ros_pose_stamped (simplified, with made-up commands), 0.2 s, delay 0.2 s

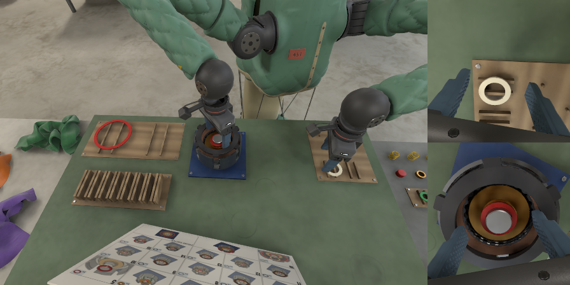R 459 -458 112, 0 0 -100, -94 -34 0, 79. L 600 -158 72, 0 0 -100, -88 48 0, 69. Camera 839 -536 629, -56 10 -82, 24 97 -5
right_pose: {position: {x: 0.4589, y: -0.4577, z: 0.1125}, orientation: {x: 0.818, y: -0.576, z: -0.001, w: 0.002}}
right_gripper: {position: 0.0795}
left_pose: {position: {x: 0.5997, y: -0.1576, z: 0.0723}, orientation: {x: 0.510, y: -0.860, z: 0.002, w: 0.001}}
left_gripper: {position: 0.0686}

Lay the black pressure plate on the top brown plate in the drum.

right_pose: {position: {x: 0.4595, y: -0.4573, z: 0.1131}, orientation: {x: 0.816, y: -0.578, z: 0.000, w: 0.001}}
right_gripper: {position: 0.0813}
left_pose: {position: {x: 0.6176, y: -0.1191, z: 0.0427}, orientation: {x: 0.511, y: -0.860, z: 0.001, w: 0.001}}
